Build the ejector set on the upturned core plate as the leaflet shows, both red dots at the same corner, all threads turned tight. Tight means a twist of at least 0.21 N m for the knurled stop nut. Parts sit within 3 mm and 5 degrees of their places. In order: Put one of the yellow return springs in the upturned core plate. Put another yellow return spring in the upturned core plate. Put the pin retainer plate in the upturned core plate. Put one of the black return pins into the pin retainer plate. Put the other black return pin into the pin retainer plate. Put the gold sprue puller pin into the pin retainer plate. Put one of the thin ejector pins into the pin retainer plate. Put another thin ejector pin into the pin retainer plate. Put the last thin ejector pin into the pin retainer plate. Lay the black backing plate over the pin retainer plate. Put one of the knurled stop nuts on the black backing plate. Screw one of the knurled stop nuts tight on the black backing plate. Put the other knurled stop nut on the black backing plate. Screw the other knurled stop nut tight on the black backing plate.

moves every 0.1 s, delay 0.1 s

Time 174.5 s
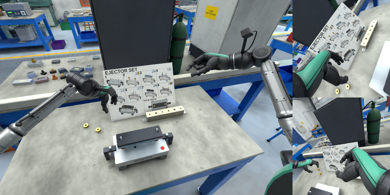C540 R547565373417555486484500599016t515525624i515568625m506544574r490540566l478539560e594580281 L452615365500600499461499408044t515483625i524424626m506424625r490460566l478461560e405571268 E485539

L466547501501519500500t500499500l501500500
L466547501501520499500i500499500m500499500
L467546501501520500500
L469543501501518500500
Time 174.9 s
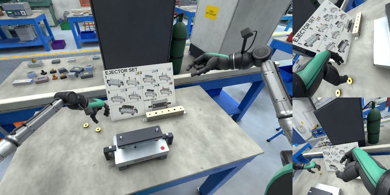C540 R547565373417555486484500599016t515525624i515568625m506544574r490540566l478539560e594580281 L438636366500600499436500423044t515483625i524424625m506424625r490460566l479461560e408574268 E485539

L481527501501512500500
L493510500
hold
hold
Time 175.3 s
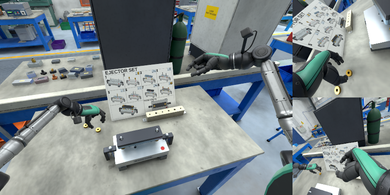C540 R547565373417555486484500599016t515525624i515568625m506544574r490540566l478539560e594580281 L433643366500600500429500430044t515483625i524424625m507423625r490460566l479461560e412574270 E485539

hold
hold
hold
hold
L499510500
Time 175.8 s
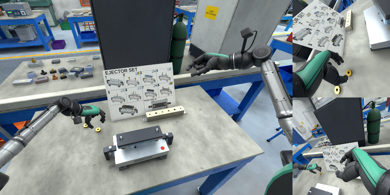C540 R547565373417555486484500599016t515525624i515568625m506544574r490540566l478539560e594580281 L433643366500600500429500430044t515483625i524424625m507423625r490460566l479461560e412574270 E485539

L498520500
L498524500
L499521500
L499515500
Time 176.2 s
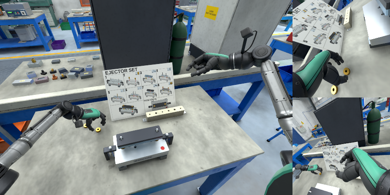C540 R547565373417555486484500599016t515525624i515568625m506544574r490540566l478539560e594580281 L432651366500600500429500430044t515483625i524424625m507423625r490460566l479461560e419574274 E485539

L500509500
hold
hold
L499500500
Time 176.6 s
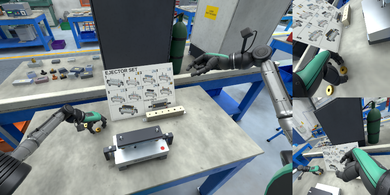C540 R547565373417555486484500599016t515525624i515568625m506544574r490540566l478539560e594580281 L432655366500600500429500430044t515483625i524424625m507423625r490460566l479461560e421573275 E485539

hold
hold
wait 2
Lt500494500i500505500m500505500
hold
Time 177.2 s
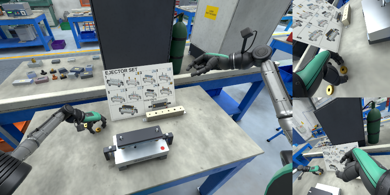C540 R547565373417555486484500599016t515525624i515568625m506544574r490540566l478539560e594580281 L432655366500600500429500430043t515482625i524424625m507424625r490460566l479461560e421573275 E485539

Lt500495500i500505500m500505500
Lt500495500i500505500m500505500
Lt500495500i500505500m500505500
Lt500495500i500505500m500505500
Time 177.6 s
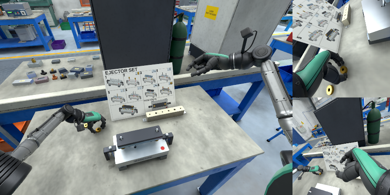C540 R547565373417555486484500599016t515525624i515568625m506544574r490540566l478539560e594580281 L432655366500600500429500430029t515476625i524431625m506431625r490460566l479461560e421573275 E485539

Lt500494500i500505500m500505500
Lt500497500i500505500m500505500
Lt500496499i500502500m500501500
Lt501489496i499504498m500503498r500500498l500499498
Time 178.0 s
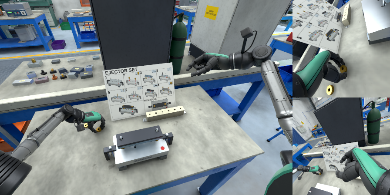C540 R547565373417555486484500599016t515525624i515568625m506544574r490540566l478539560e594580281 L432655366500600500429500430023t515473625i524435626m507435626r490460566l479461560e421573275 E485539

Lt501482494i499507497m499506497r500500497l500500497
Lt501482494i499508497m499508496l501500497
Li499509498r500500497l501500497
Lt502484496m500508497r500500497
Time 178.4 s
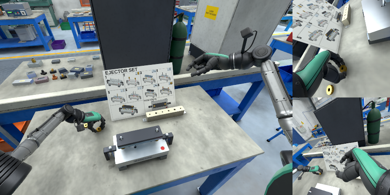C540 R547565373417555486484500599016t515525624i515568625m506544574r490540566l478539560e594580281 L432655366500600500429500430020t515470624i524435625m506435625r490460563l479461557e421573275 E485539

Ll500500498
Li498509497r500499497l500500498
hold
L500495500t503484495r500499497l500499498
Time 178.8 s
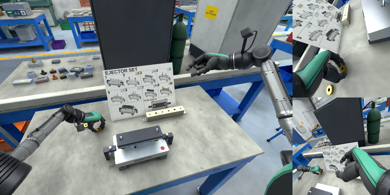C540 R547565373417555486484500599016t515525624i515568625m506544574r490540566l478539560e594580281 L432655366500600500429500430020t514470624i524436625m506435625r490459559l479461554e421573275 E485539

L500488500
L500476499500502500500
L500463498500504500500r500499499l500499499
L500454499500505500500
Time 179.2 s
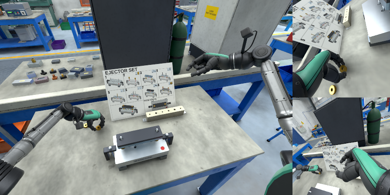C540 R547565373417555486484500599016t515525624i515568625m506544574r490540566l478539560e594580281 L432647366500600500427500431020t515470624i524435625m506435625r490459557l478460552e414574271 E485539

L500449499499507500500e479485498
L500446499499508500500r500499499l500499499e482481502
L500446500500508500500e487481503
L500446500500508499500e491480505
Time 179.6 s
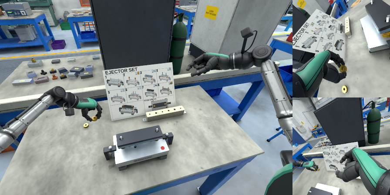C540 R547565373417555486484500599016t515525624i515568625m506544574r490540566l478539560e594580281 L432625365499600500421500439020t515470624i524435625m506435625r490458556l478458551e406567271 E485539

L500445499499509499500
L501446499499509500500
L502446498500509500500
L509450492500511500500
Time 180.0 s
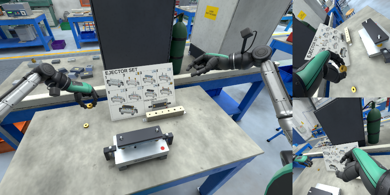C540 R547565373417555486484500599016t515525624i515568625m506544574r490540566l478539560e594580281 L432602365500600500414500450020t515470624i524435625m506435625r490457556l478458551e403558274 E485539

L520458484499514500500
L529471476499516500500
L536485470500516500500
L540495466500516500500e496508494
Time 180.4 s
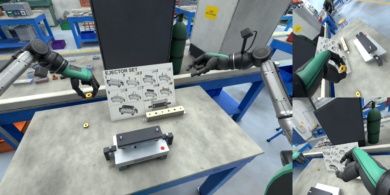C540 R547565373417555486484500599016t515525624i515568625m506544574r490540566l478539560e594580281 L441586358499600501405499469020t515470624i524435625m506435625r490457556l478458551e402557273 E485539

L542500465499517499500e499508496
L542501466499517499500
L542502466499516499500
L540509467499516500500
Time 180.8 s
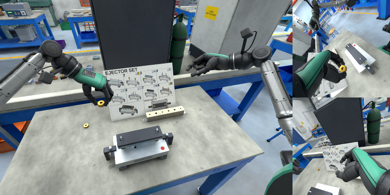C540 R547565373417555486484500599016t515525624i515568625m506544574r490540566l478539560e594580281 L459586343500600501400500493020t515470624i524435625m506435625r490457556l478458551e402561272 E485539

L536520471499517500500
L527533479499516499500
L514545488499512499500
L505550496500509499500
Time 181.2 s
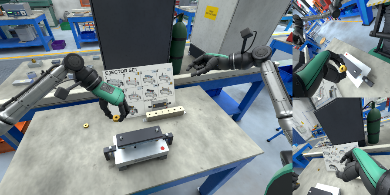C540 R547565373417555486484500599016t515525624i515568625m506544574r490540566l478539560e594580281 L472597332500600500401500516020t515470624i524435625m506435625r490457556l478458551e406568271 E485539

L501551500500508500500
L500539500500506500500
L500519500500503500500
L500505499
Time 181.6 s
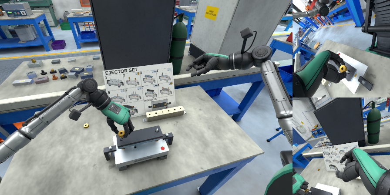C540 R547565373417555486484500599016t515525624i515568625m506544574r490540566l478539560e594580281 L473615331500600500404500526020t515470624i524435625m506435625r490457556l478458551e410573270 E485539

hold
hold
hold
hold
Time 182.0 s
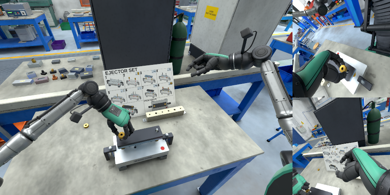C540 R547565373417555486484500599016t515525624i515568625m506544574r490540566l478539560e594580281 L473616331500600500404500527020t515470624i524435625m506435625r490457556l478458551e410573270 E485539

L500500500
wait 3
L498502501500500499500
L496505502
L496508501499500499500e499499500
L498508500
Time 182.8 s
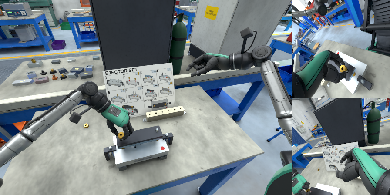C540 R547565373417555486484500599016t515525624i515568625m506544574r490540566l478539560e594580281 L472618332501600500404501527020t515470624i524435625m506435625r490457556l478458551e410573270 E485539

L500507500
L501507500
L500504500
L500501500
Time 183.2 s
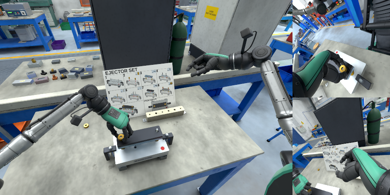C540 R547565373417555486484500599016t515525624i515568625m506544574r490540566l478539560e594580281 L472621332501600499404501527020t515471624i524436625m506436625r490457556l478458551e410573269 E485539

hold
hold
L500500500501520500500
L500500499501541500500
L500500499500549500500
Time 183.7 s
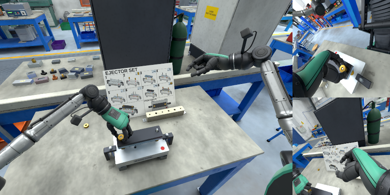C540 R547565373417555486484500599016t515525624i515568625m506544574r490540566l478539560e595580281 L472621332501600500411501546020t515471624i524435625m506436625r490457556l478458551e416571275 E485539

L499500499500549500500e536474528
L499500499500549500500e535470525
L498500499500548500500i498509497m500506498
L498500499500548500500e533478514
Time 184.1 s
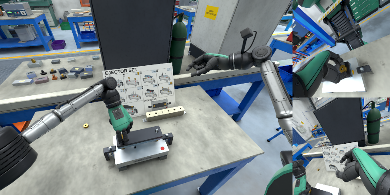C540 R547565373417555486484500599016t515525624i515568625m506544574r490540566l478539560e594580281 L472621331501600499465501594020t515471624i524436625m506436625r490457556l478458551e432560285 E485539

L497500499501545500500
L497500499500529500500
hold
hold
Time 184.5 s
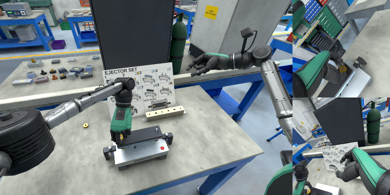C540 R547565373417555486484500599016t515525624i515568625m506544574r490540566l478539560e594580281 L471621331502600499517501599020t514472624i523437625m506436625r490457556l478458551e438555287 E485539

hold
L498502499501498501500t502487497i500506499m501504499
L498503499501495501500t501495499i500502500m500501500
L498503499500489500500t500501500i500499500m500499500
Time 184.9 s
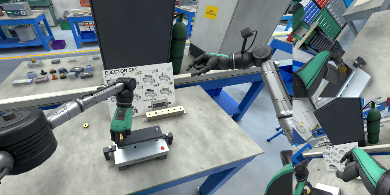C540 R547565373417555486484500599016t515525624i515568625m506544574r490540566l478539560e594580281 L472621331501600499516500599021t514472624i523437625m506436625r490457556l478458551e438555287 E485539

L498503499500481500500t501501500i499498500e490499499
L499503500500467500500t501501500i500497500m500498500
L500501500500455500500t501501500i500497500m500497500e467504493
L501500500500450499500t501505500i500494500m500494500r500501502l500501501
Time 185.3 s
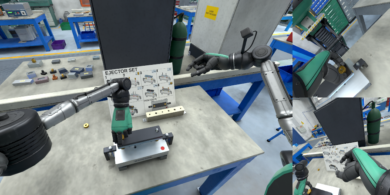C540 R547565373417555486484500599016t515525624i515568625m506544574r490540566l478539560e594580281 L471622331500600499479501598025t514474624i523434625m506433625r490457556l478458551e431556286 E485539

L501500500500448499500t501506500i500495500r500503503l501503503
L501500500500448499500r500502506l501502505
L501499500499448499500t501502500i501498500l501501503
L501499501499448499500t502501500r500500503l500499504
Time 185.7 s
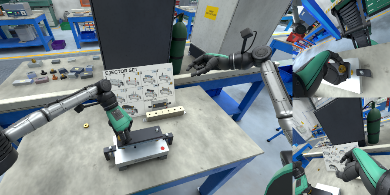C540 R547565373417555486484500599016t515525624i515568625m506544574r490540566l478539560e594580281 L472622332500600500418500558036t514480624i523429625m506428625r490460561l479461554e411562277 E485539

L500499501500447499500t501500500r500500502
L500499501500447499500t500499500r500500502l500500503e461501470
L500499501500448499500m501499501r500500502
L500499501500452499500r500500502
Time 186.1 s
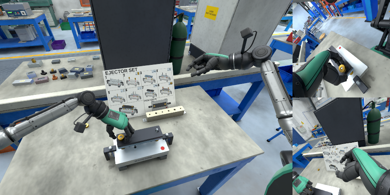C540 R547565373417555486484500599016t515525624i515568625m506544574r490540566l478539560e594580281 L472622332500600499401499485036t515479624i524428625m506428625r490460564l478460558e396562266 E485539

L500500501501456499500r500500502l500500501e483492485
L500500501500458500500
L500500500500458500500l501501501
L500500500500456500500m499499501
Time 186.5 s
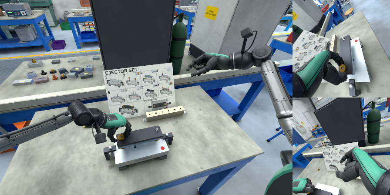C540 R547565373417555486484500599016t515525624i515568625m506544574r490540566l478539560e594580281 L472622332500600499436499424036t515479624i524428625m507428625r490460566l478461559e391562261 E485539

L499500501500453500500
L500500501501450500500
L499500501501448500500
L499500501500448500500e532520516
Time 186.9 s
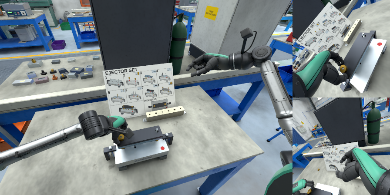C540 R547565373417555486484500599016t515525624i515568625m506544574r490540566l478539560e594580281 L471622333501600499492499400036t515479624i524428625m506428625r490460566l479461560e398571262 E485539

L500500500500448500500
L500500500500453500500
L500499499500472500500
L500499499500490500500m500503499
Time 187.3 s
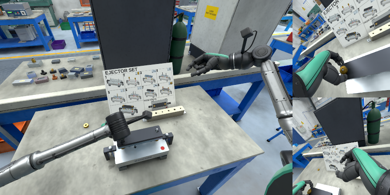C540 R547565373417555486484500599016t515525624i515568625m506544574r490540566l478539560e594580281 L471622333501600499557499418038t515480624i524428625m506424626r490460566l479461560e412577268 E485539

Lm500505499
L500499499500499500500t501498500
Lm500506498
Lm500507498
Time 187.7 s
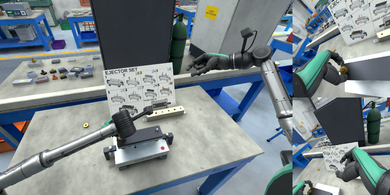C540 R547565373417555486484500599016t515525624i515568625m506544574r490540566l478539560e595580281 L471622332501600499561499421038t515480625i524428625m507424627r490460566l479461560e413577268 E485539

L501500499t500499500i500502501m500504499
L502500499500502500500i500503501m500503499
L503500498500503500500i500504500
L503499499i500506500m500503499
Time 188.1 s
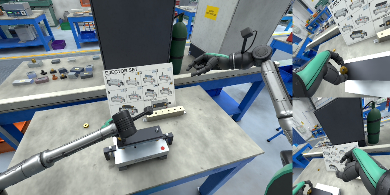C540 R547565373417555486484500599016t515525624i515568625m506544574r490540566l478539560e595580281 L471622332501600499560499420037t515479625i524430626m507423627r490460566l479461560e412577268 E485539

Lt500496499i500503499m500504498
Lt501490498i499506498m500508497r500499498l500499498
L502500499500501499500t501484496i498509497m499511497r500500497l500500497
L501499499500502499500t502483496i498510498r500500497l501500497
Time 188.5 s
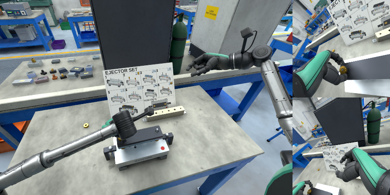C540 R547565373417555486484500599016t515525624i515568625m506544574r490540566l478539560e595580281 L471622332501600499559499419035t515477624i524430626m506423626r490460565l479461559e412577268 E485539

L501499498500505500500m500512497r500500497l501500497
L502499499500516500500t502484496r500500497e486492497
L502500499500529499500r500500497l500500498
L501500499500542499500r500500497l500500498
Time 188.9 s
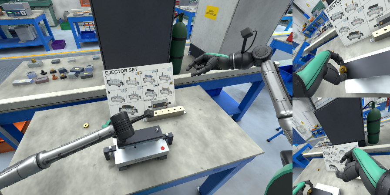C540 R547565373417555486484500599016t515525624i515568625m506544574r490540566l478539560e594580281 L472622332500600500544500410033t516476624i523430626m506424626r491460561l479461555e406574266 E485539

L501500499499551499500l500500498e464480484
L502500498499555499500r499499498l500499498
L502500498500554498500m500501500r499499498
L504500497499550497500l500499499e482474497
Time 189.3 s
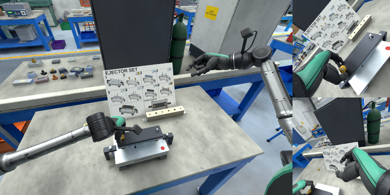C540 R547565373417555486484500599016t515525624i515568625m506544574r490540566l478539560e595580281 L471622333499600499473499404031t518474624i521423627m506434623r490460558l479460553e394565261 E485539

L507500495499547498500r500499499l500499499e491474506
L510500492499545498500l500499499
L512500489498545498500t501493498r500499499l500499499
L513500485498546498500t501496500i505519497m500501500r500499499
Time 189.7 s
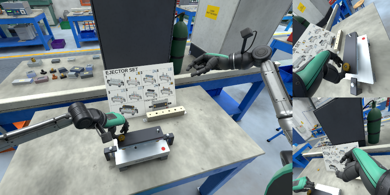C540 R547565373417555486484500599016t515525624i515568625m506544574r490540566l478539560e595580279 L470622334499600501421500439018t516462621i517423626m506435623r490459557l478459551e392557262 E485539

L513499481497550497500t500498500i507519496m500501500r500499499
L514499477496556498500t500498500i508519497m500501500r500499499
L514499474496560499500t500498499
L502495492501500500500t500498500i510516497m500500501 B500500500
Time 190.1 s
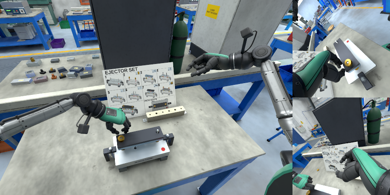C541 R547566372417555486484501599016t515525624i515568625m506544574r490540566l478539560e595580277 L471622336500600504401500490010t516459620i515432626m504437623r490457556l478458551e399558266 E485539

L500496491t500497500i510513497m500502500
L498495498t500497500i503507499m500503500
Lt500496499i500504499m500504499
L500502499498501500500i499506498
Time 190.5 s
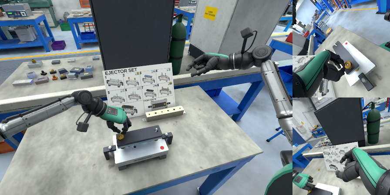C540 R547564373417555487484499599016t515525624i515568625m506544574r490540566l478539560e594580282 L470620339499600506401500490000t516456620i524442624m505439623r490457556l478458551e398559271 E485539

L499501498t500497499i499507498m501503499
Li499506499m501502500
L499499497500499500500t500499500i499503499m501500500r500500501l500500501
L499500498499497500500t500509503i501495501m500494502r500502503
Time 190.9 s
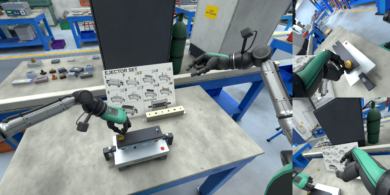C540 R547565373417555486484500599016t515525624i515568625m506544574r490540566l478539560e594580281 L470621338499600505401500490000t516455620i524446624m505443622r490457556l478458551e398559269 E485539

L500500499499493500500t499520504i501486501m500487503r500502506l501502504
L500500499500487499500t499522504i501486502m500487503r500502508l501503507
L500500499500477499500i500484501m501491501r500501507
L499500499500466499500i499493500
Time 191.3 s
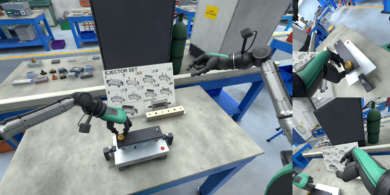C540 R547565373417555486484500599016t515525624i515568625m506544574r490540566l478539560e594580281 L470621338499600504403500475028t515474624i525432625m506430625r490460563l479461557e395559267 E485539

L500500500501459499500l500500502e489510483
L501499500501456498500i499501500e498531479
L500499501501454498500i500501500e507538481
L498499502501450498500
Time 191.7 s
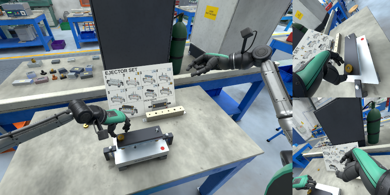C540 R547565373417555486484500599016t515525624i515568625m506544574r490540566l478539560e594580281 L470621338499600504435502424036t515479625i523427625m506427625r490460566l479461559e394568259 E485539

L499499502501447498500
L499499502501446498500
L501499501501445498500t503499500
L502499500501445499500t507498500
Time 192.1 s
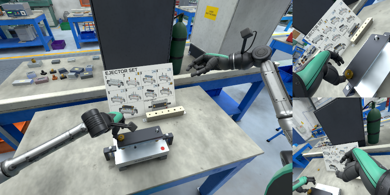C540 R547565373417555486484500599016t515525624i515568625m506544574r490540566l478539560e595580281 L469621339500600504507504400037t508480624i524428625m506427625r490460566l479461560e405579260 E485539

L503500499500446499500t510499500e548516519
L506499499500461499500t515500501
L508499500500483500500t517502502
Lt522505502
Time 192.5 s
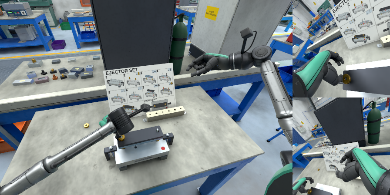C540 R547565373417555486484500599016t515525624i515568625m506544574r490540566l478539560e595580281 L468621338499600504565504424031t500473622i524428625m506427625r490460566l479461560e418584265 E485539

L510498501500499500500t525507502
L510498501t526510503
Lt522516503
Lt509515502
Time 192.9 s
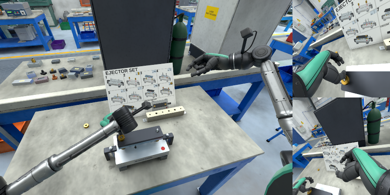C540 R547565373417555486484500599016t515525624i515568625m506544574r490540566l478539560e595580280 L469621338499600505566504425031t525474623i524428625m506427625r490460566l479461560e419584265 E485539

Lt493499501i500504500m500504500
L498500499500501500500t487495500i500505500
L499500500500503500500t488494500i500505500m500505500
L499501500499502500500t491495500i500505500m500505500
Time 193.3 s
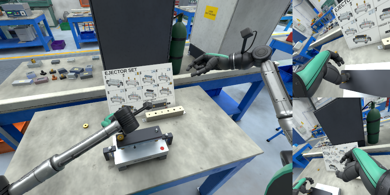C540 R547565373417555486484500599016t515525624i515568625m506544574r490540566l478539560e594580281 L470621338499600505565504424033t524479625i524432625m506431625r490460566l479461560e418584265 E485539

Li500505500m500505500
Lt493494499i500505500m500505500
Lt493493499i500505500m500505500
L496501499500502500500i500505500m500505500
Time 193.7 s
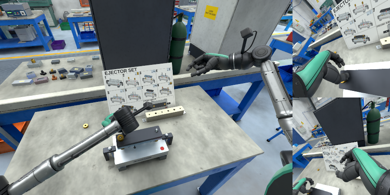C540 R547565373417554486484500599016t515525624i515568625m506544574r490540566l478539560e594580281 L470621338500600505565504424025t522477625i524438625m506437625r490460566l479461560e418584265 E485539

L497500499500507501500t493495500i500505500m500505500
L497500499499519502500t493495500i500505500m500505500
L497501499499532502500t493494500i500505500m500505500
L496501499499542502500t492493499i500506500m500505500e461485487
